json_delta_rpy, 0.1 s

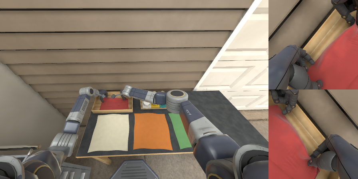R 627 74 24, 0 0 -100, 94 33 0, 0, tips 15 43 126, 16 57 127, 6 45 63, -10 43 56, -22 42 51. L 634 246 23, 0 0 -100, -94 35 0, 28, tips 15 -17 124, 15 -77 125, 7 -43 74, -10 -40 66, -22 -39 60. Base. Camera 115 -2 673, 69 -3 -72, -4 -100 0

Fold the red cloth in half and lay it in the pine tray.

{"left": {"position": {"x": -1.0, "y": -0.2, "z": -1.0}}}
